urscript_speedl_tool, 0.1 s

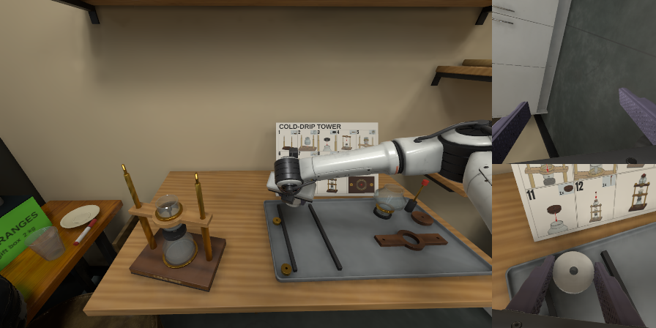R 167 433 512, 27 78 57, 90 0 -43, 56. L 186 779 -433, 85 50 17, -41 82 -40, 128. Base. Head -24 30. Camera 1380, 0 50 87, 100 0 0

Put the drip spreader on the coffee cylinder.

speedl(in_tool([-0.012, -0.110, -0.206, 0.00, 0.00, 0.00]), a=5) # right
rq_move(164) # right
speedl(in_tool([0.000, 0.000, 0.000, 0.00, 0.00, 0.00]), a=5) # left
rq_move(0) # left
set_base([0.000, 0.000, 0.00])
set_head([0.00, 0.00])
